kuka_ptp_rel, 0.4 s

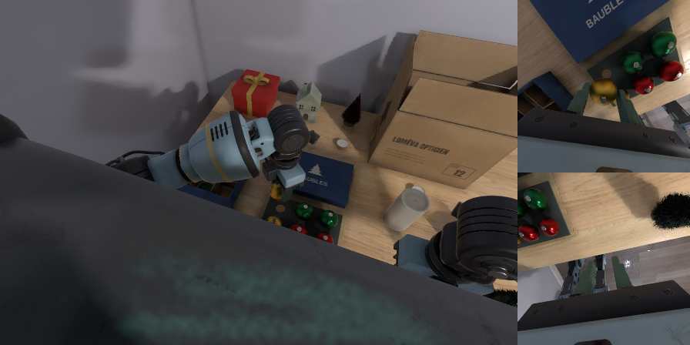R joints 70 50 -82 136 -112 94 -96, 275 -187 949, 0 -1 -100, 0 -100 1, 30. L joints 51 19 -55 96 46 -105 12, 422 95 882, 1 0 -100, -70 -71 0, 47. Torso joints 515. Base. Head 21 54. Camera 82 25 1430, 54 21 -81, 35 -94 0

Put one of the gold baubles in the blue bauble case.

R: PTP_REL {A1 -0.17, A2 0.04, A3 -0.11, A4 -0.14, A5 -0.06, A6 -0.15, A7 -0.13}
L: PTP_REL {A1 1.02, A2 6.99, A3 1.37, A4 2.23, A5 4.37, A6 0.97, A7 -3.03}
L: GRIP(45.2)
